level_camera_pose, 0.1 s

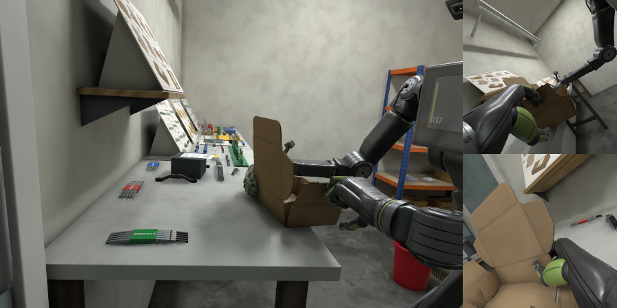R 103 249 808, 4 30 -95, -96 -26 -12, 0, tips 23 52 118, 21 68 126, 4 62 125, -12 59 121, -27 60 109. L 240 220 579, -24 66 72, 22 75 -62, 52, tips 15 -13 124, 24 -80 125, 6 -80 126, -10 -40 66, -22 -39 60. Base. Camera 1144, 1 19 98, 100 -5 0
R526562452504530405404474488000t500500500i500500500m500500500r500500500l500500500 L560555395476566572522575438052t500500500i500500500m500500500r500500500l500500500 B500500500

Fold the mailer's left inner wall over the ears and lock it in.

R526564452504531405404475488000t497519487i499478493m501489495r500498499 L559554400475562574521578441052m500499500r500500501
